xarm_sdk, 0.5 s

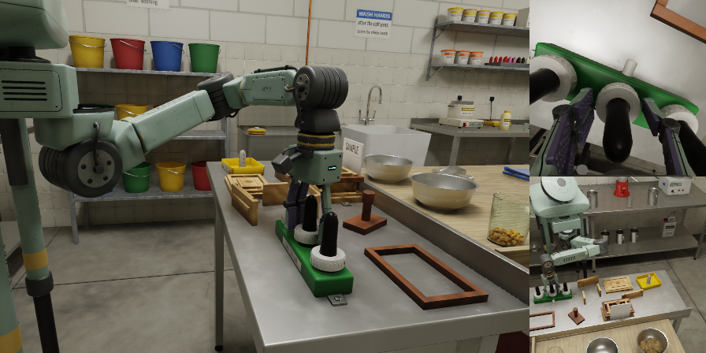R 596 -219 944, 0 0 -100, 20 -98 0, 62. Base. Camera 278 -715 1193, 40 88 -26, 91 -40 4
arm.set_servo_cartesian([596.4, -219.3, 944.1, 179.9, 0.1, 11.6])
arm.set_gripper_position(438)
base.move(0.0, 0.0, 0.0)

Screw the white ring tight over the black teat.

arm.set_servo_cartesian([596.7, -219.2, 944.4, 180.0, 0.0, 36.6])
arm.set_gripper_position(105)
